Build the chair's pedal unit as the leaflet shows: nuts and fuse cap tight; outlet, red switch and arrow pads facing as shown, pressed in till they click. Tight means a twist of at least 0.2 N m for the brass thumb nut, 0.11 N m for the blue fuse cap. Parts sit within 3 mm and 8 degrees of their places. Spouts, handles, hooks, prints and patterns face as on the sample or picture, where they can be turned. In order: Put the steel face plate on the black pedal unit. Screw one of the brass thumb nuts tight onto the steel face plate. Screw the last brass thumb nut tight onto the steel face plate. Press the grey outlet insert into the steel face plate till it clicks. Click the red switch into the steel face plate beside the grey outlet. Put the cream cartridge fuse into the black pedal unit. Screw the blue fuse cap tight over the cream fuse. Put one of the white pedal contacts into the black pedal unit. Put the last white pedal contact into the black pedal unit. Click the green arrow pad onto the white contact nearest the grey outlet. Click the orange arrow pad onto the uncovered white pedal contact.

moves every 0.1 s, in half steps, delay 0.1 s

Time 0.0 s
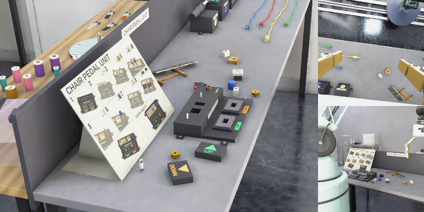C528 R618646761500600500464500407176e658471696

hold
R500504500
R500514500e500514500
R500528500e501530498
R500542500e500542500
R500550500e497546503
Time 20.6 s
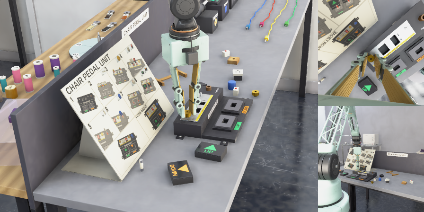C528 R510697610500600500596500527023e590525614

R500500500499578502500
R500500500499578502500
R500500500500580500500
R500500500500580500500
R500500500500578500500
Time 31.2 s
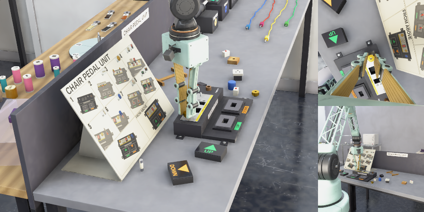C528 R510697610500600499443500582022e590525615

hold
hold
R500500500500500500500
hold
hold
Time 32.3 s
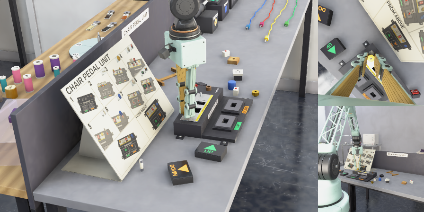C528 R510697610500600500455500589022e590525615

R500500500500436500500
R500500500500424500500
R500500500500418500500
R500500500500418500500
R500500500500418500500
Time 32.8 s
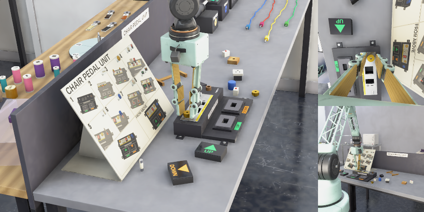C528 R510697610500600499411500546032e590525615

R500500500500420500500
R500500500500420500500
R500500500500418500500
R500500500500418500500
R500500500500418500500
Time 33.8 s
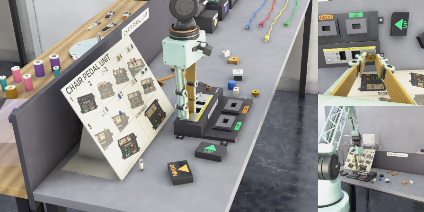C528 R510697610500600500453500412032e589526614

R500500500500420500500
R500500500500420500500
R500500500500418500500
R500500500500418500500
R500500500500420500500
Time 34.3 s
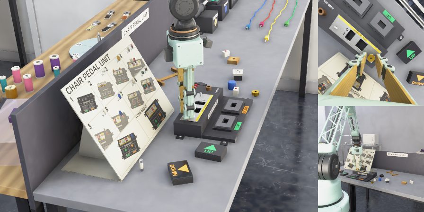C528 R510697610500600500536500407032e589526614

R500500500500420500500
R500500500500418500500
R500500500500418500500
R500500500500420500500
R500500500500420500500
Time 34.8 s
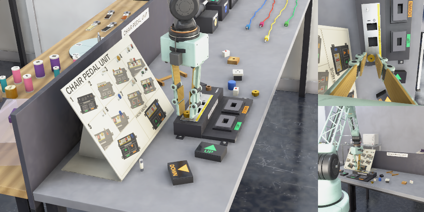C528 R510697610500600500588500452032e589526614

R500500500500420500500
R500500500500418500500
R500500500500418500500
R500500500500420500500
R500500500500420500500
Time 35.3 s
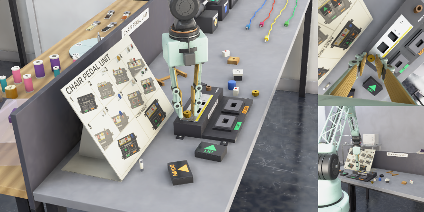C528 R510697610500600500594500535032e590525614

R500500500500418500500
R500500500500420500500
R500500500500422500500
R500500500500430500500
R500500500500458500500
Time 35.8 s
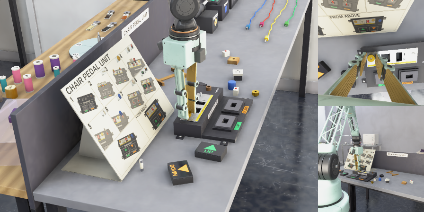C528 R510697610500600500546500589032e590525614

hold
hold
R500500500500502500468
R500500500500504500500
R500500500500508500500
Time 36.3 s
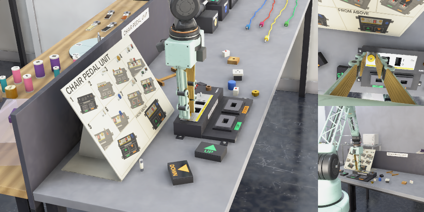C528 R510697610500600500541500591024e590525614

R500500500500526500500
R500500500500546500500
R500500500500564500500
R500500500500576500500
R500500500500580500500
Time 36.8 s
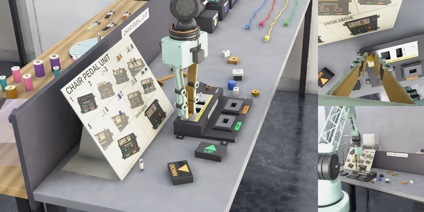C528 R510697610500600500573500568023e590525614

R500500500500580500500
R500500500500582500500
R500500500500582500500
R500500500500582500500
R500500500500582500500
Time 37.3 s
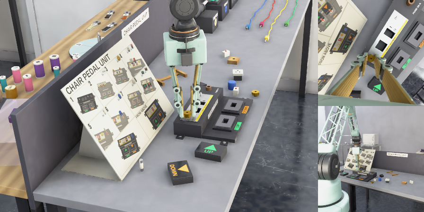C528 R510697610500600500599500489023e590526614

R500500500500580500500
R500500500500580500500
R500500500500580500500
R500500500500582500500
R500500500500582500500
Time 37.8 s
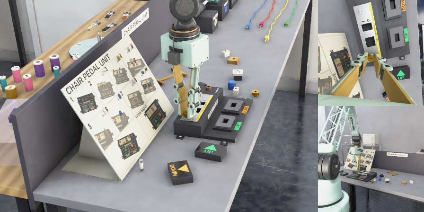C528 R510697610500600500563500423023e589526614

R500500500500582500500
R500500500500580500500
R500500500500580500500
R500500500500582500500
R499500502500582500500
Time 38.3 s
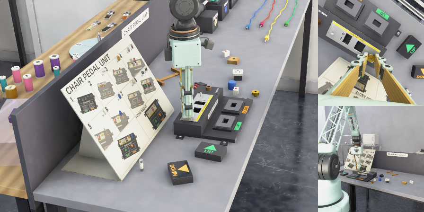C528 R510697610500600500498500400023e589526614

R499500502500582500500
R499500502500580500500
R500500500500580500500
R500500500500582500500
R499500502500582500500
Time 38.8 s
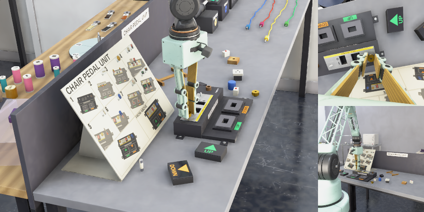C528 R510697610500600499428499430023e590525615

R499500502500580500500
R499500502500580500500
R499500502500582500500
R499500502500582500500
R499500502500582500500
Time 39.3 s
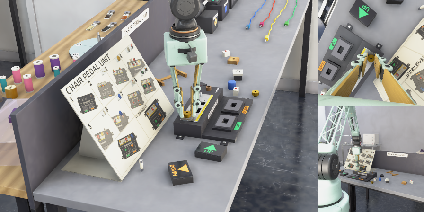C528 R510697610499600500400499501023e590525615

R499500502500582500500
R499500502500582500500
R499500502498580499500
R499500502498580499500
R499500502500580500500
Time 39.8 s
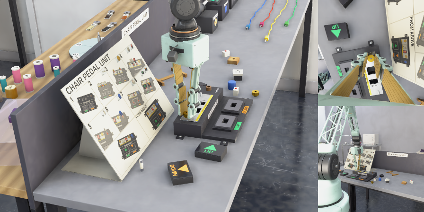C528 R510697610500600500429500571023e590525614

R500500500500570500500
R500500500500542500500
hold
hold
R500500500500498500510
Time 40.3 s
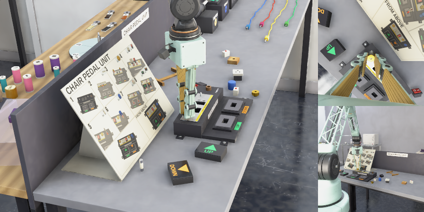C528 R510697610500600500464500593023e590525614

R500500500500496500509
R500500500500492500500
R500500500500474500500
R500500500500454500500
R500500500500436500500
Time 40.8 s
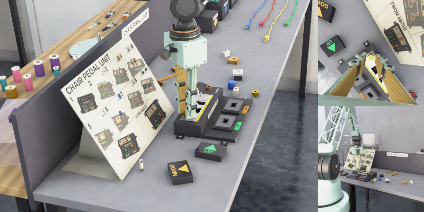C528 R510697610500600500451500587032e590525614

R500500500500424500500
R500500500500420500500
R500500500500418500500
R500500503500418500500
R500500503500420500500
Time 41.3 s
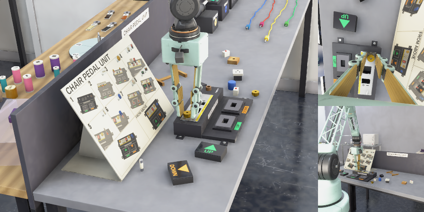C528 R510697610500600500405500532032e590525614

R500500500500420500500
R500500497500418500500
R500500500500418500500
R500500500500418500500
R500500500500420500500
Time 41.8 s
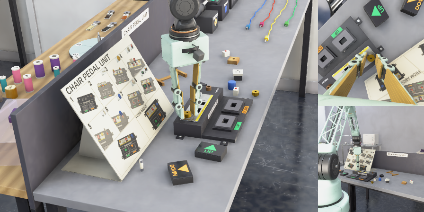C528 R510697610500600500410500456032e589526615

R500500500500420500500
R500500500500420500500
R500500500500420500500
R500500500500418500500
R500500500500418500500
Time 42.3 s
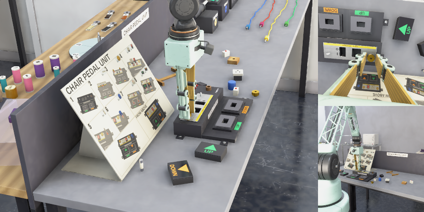C528 R510697610500600500474500403032e589526615

R500500500500420500500
R500500500500420500500
R500500500500420500500
R500500500500418500500
R500500500500418500500
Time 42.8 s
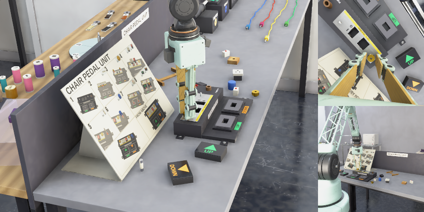C528 R510697610500600500542500409032e589526614

R500500500500420500500
R500500500500420500500
R500500500500420500500
R500500500500418500500
R500500500500418500500
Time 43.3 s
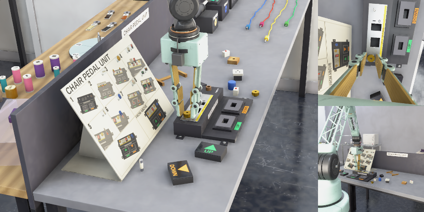C528 R510697610500600500596500473032e589526614

R500500500500420500500
R500500500499420502500
R500500500499418502500
R500500500500420500500
R500500500500422500500
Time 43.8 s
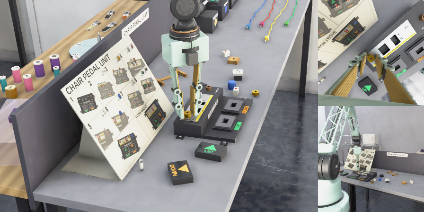C528 R510697610500600500591500541032e590526614

R500500500500446500500
hold
hold
hold
R500500500500504500468
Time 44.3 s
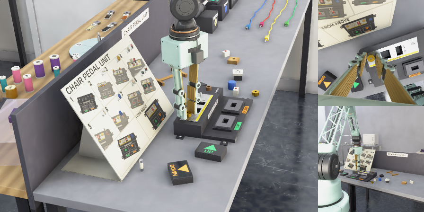C528 R510697610500600500574500567032e589526614

R500500500500508500500
R500500500500526500500
R500500500500546500500
R500500500500564500500
R500500500500576500500
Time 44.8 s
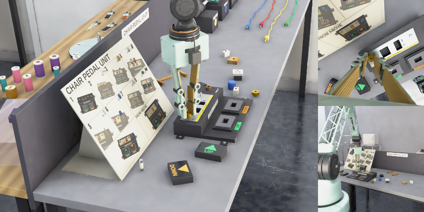C528 R510697610500600500592500540022e589526614

R500500500500580500500
R500500500500582500500
R500500500500582500500
R500500500500580500500
R500500500500580500500
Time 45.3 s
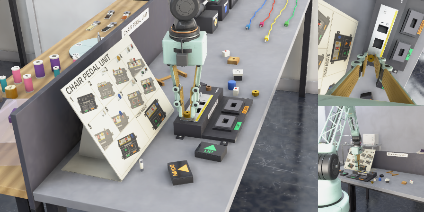C528 R510697610500600500593500464022e589526614

R500500500500582500500
R500500500500582500500
R500500500500580500500
R500500500500580500500
R499500502500582500500
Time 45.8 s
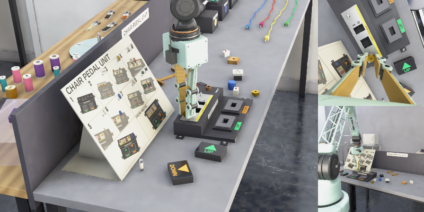C528 R510697610500600500549500413022e589526614

R499500502500582500500
R499500502500580500500
R500500500500580500500
R500500500500582500500
R499500502500582500500
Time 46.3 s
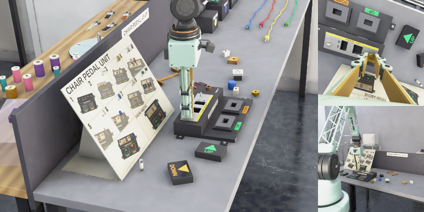C528 R510697610500600500473500404022e589526614

R499500502500582500500
R499500502500580500500
R499500502500580500500
R499500502500582500500
R499500502500582500500
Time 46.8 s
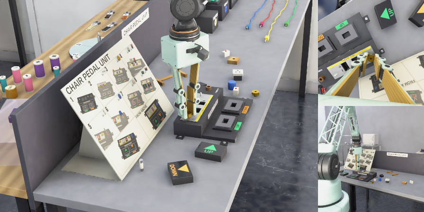C528 R510697610500600500413500451022e589526614

R499500502500580500500
R499500502500580500500
R499500502500582500500
R499500502500582500500
R499500502500582500500
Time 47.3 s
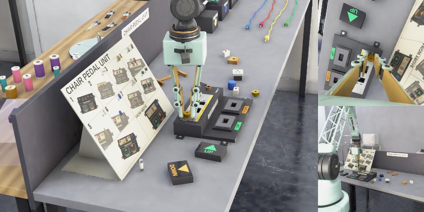C528 R510697610500600500406500533022e589526614

R499500502500580500500
R499500502500580500500
R499500502500580500500
R499500502500578500500
R500500500500554500500
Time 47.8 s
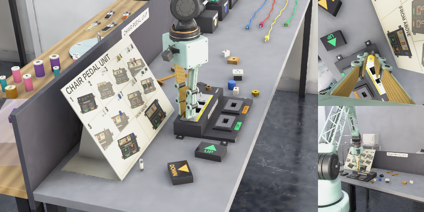C528 R510697610500600500455500589022e589526614

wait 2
R500500503500500500500
hold
R500500500500500500510
R500500500500498500500
R500500500500494500500
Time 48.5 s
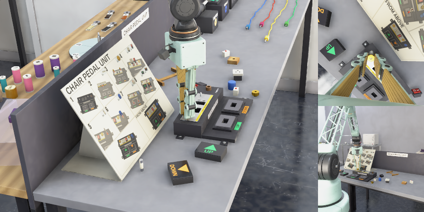C528 R510697610500600500464500593028e589526614

R500500500500478500500
R500500500500458500500
R500500500500438500500
R500500500500426500500
R500500500500420500500
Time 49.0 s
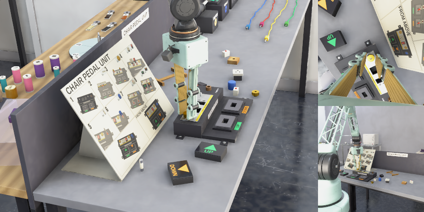C528 R510697610500600500437500578032e589526614

R500500500500418500500
R500500500500418500500
R500500500500420500500
R500500500500420500500
R500500500500418500500
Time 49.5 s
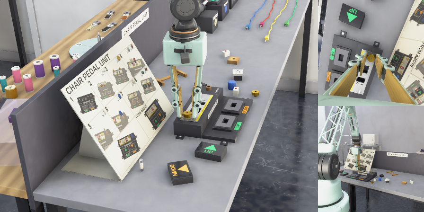C528 R510697610500600500401500512032e590526614

R500500500500418500500
R500500500500418500500
R500500500500418500500
R500500500500420500500
R500500500500420500500
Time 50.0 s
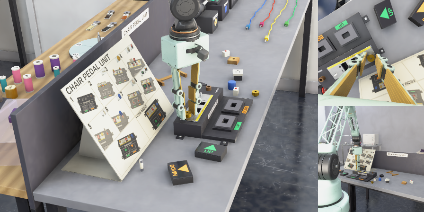C528 R510697610500600500421499438032e590526614

R500500500501420498500
R499500502501418498500
R500500500500418500500
R502500501500420500500
R500500500500420500500
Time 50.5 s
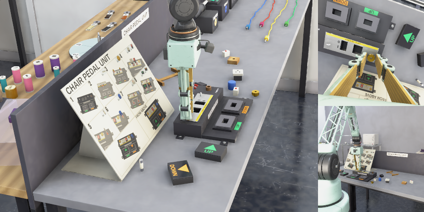C528 R510697610500600500487500401032e589526614

R500500500500418500500
R500500500500418500500
R500498500500420500500
R500500500500418500500
R500500500500418500500
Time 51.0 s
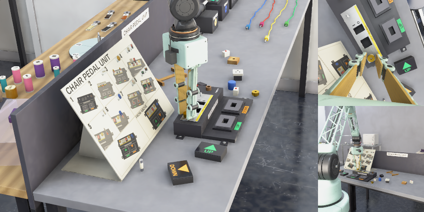C528 R510697610500600500560500420032e589526614

R500500500500420500500
R500500500500420500500
R500500500500418500500
R500500500500418500500
R500500500500418500500
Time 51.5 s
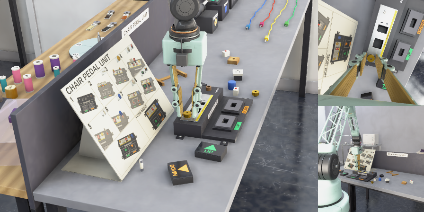C528 R510697610500600500599500486032e589526614

R500500500500420500500
R500500500500420500500
R500500500500418500500
R500500500500420500500
R500500500500422500500
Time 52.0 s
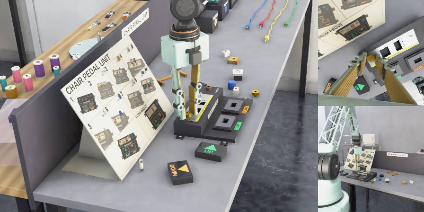C528 R510697610500600500575500566032e589526614

R500500500500426500500
R500500500500452500500
R500500500500482500500
R500500500
hold
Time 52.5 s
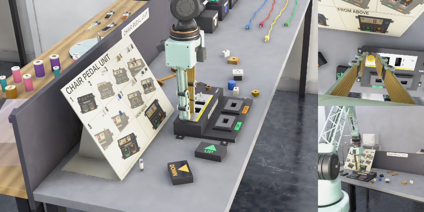C528 R510697610500600500540500592032e589526614

R500500500500502500468
R500500500
hold
hold
hold
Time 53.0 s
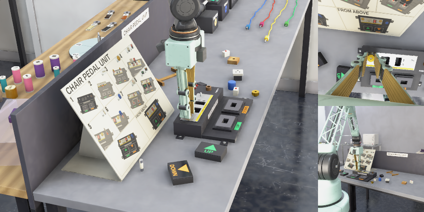C528 R510697610500600500540500592022e590526614

hold
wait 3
R500500500500502500500
R500500500500508500500
R500500500500524500500
R500500500500544500500
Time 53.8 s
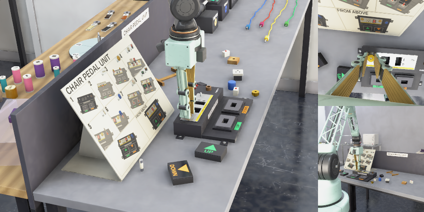C528 R510697610500600500545500589022e590526614

R500500500500562500500
R500500500500574500500
R500500500500578500500
R500500500500580500500
R500500500500580500500
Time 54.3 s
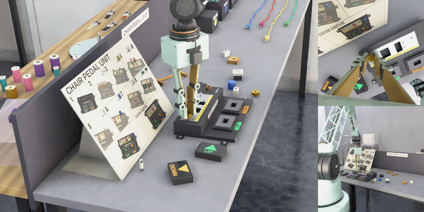C528 R510697610500600500590500544022e589526614

R500500500500580500500
R500500500500580500500
R500500500500580500500
R500500500500580500500
R500500500500580500500
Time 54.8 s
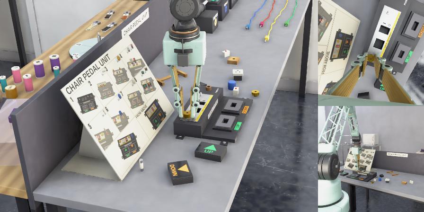C528 R510697610500600500595500470022e589526614

R500500500500580500500
R500500500500580500500
R500500500500580500500
R500500500500580500500
R500500500500580500500
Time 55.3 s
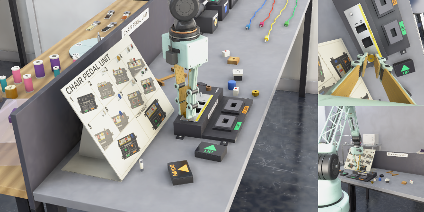C528 R510697610500600500554500416022e589526614

R499500502500578500500
R499500502500580500500
R500500500500580500500
R500500500500580500500
R500500500500580500500
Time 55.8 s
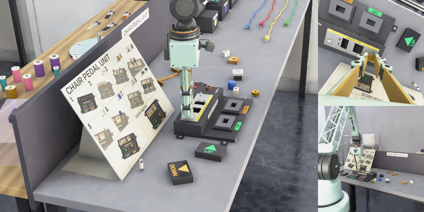C528 R510697610500600500481500402022e589526614

R499500502500580500500
R499500502500580500500
R499500502500580500500
R499500502500580500500
R499500502500580500500
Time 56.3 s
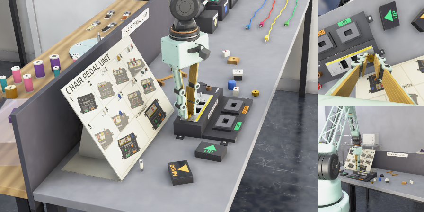C528 R510697610500600500414500449022e589526614

R499500502500580500500
R499500502500580500500
R499500502500580500500
R499500502500576500500
R500500500500570500500
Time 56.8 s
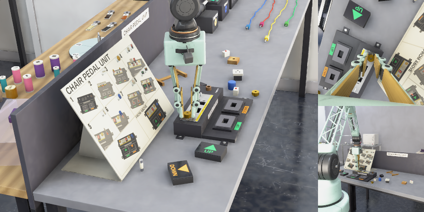C528 R510697610500600500401500514022e589526614

R500500500500562500500
R500500500500550500500
R499500502500534500500
hold
hold
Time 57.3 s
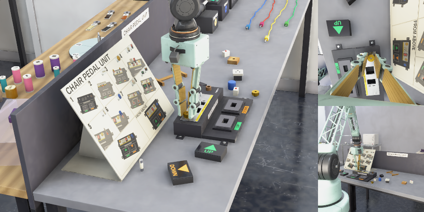C528 R510697610500600500420500560023e589526615

R500500500500502500514
hold
hold
hold
hold
